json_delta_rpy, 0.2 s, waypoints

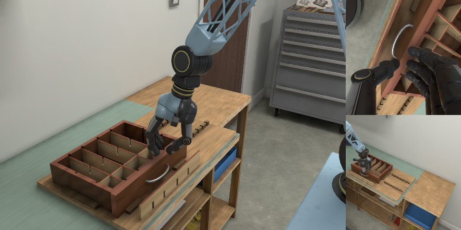R 601 9 142, 23 13 -97, 85 46 26, 13, tips 0 -20 176, 30 17 178, 0 17 178, -30 17 178. Base. Camera 60 725 700, 52 -73 -45, -81 -59 1

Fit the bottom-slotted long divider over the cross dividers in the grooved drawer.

{"arm": {"position": {"x": -23.4, "y": 7.8, "z": -1.6}, "rotation": {"roll": 0.4, "pitch": -0.9, "yaw": -8.7}, "thumb": {"thumb_x": 0.0, "thumb_y": 0.4, "thumb_z": -0.1}, "index": {"index_x": 0.0, "index_y": -0.7, "index_z": 0.0}, "middle": {"middle_x": 0.0, "middle_y": 0.1, "middle_z": 0.0}, "ring": {"ring_x": 0.0, "ring_y": -0.7, "ring_z": 0.0}}}
